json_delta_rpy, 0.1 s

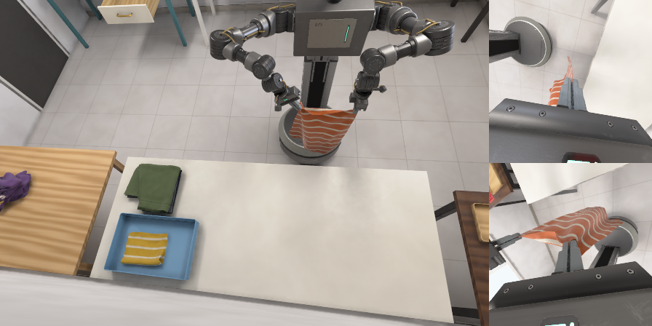R 499 -136 1159, 0 58 -82, 1 -82 -58, 2. L 500 129 1145, 0 0 -100, 100 0 0, 2. Base. Camera 1318 -165 2270, -41 -16 -90, -12 99 -12

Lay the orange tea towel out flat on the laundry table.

{"right": {"position": {"x": -2.8, "y": 0.0, "z": -5.6}, "rotation": {"roll": -0.5, "pitch": 0.2, "yaw": 0.0}, "grip": 0.00}, "left": {"position": {"x": -2.8, "y": -0.1, "z": -5.6}, "rotation": {"roll": 0.0, "pitch": 0.2, "yaw": 0.0}, "grip": 0.00}}
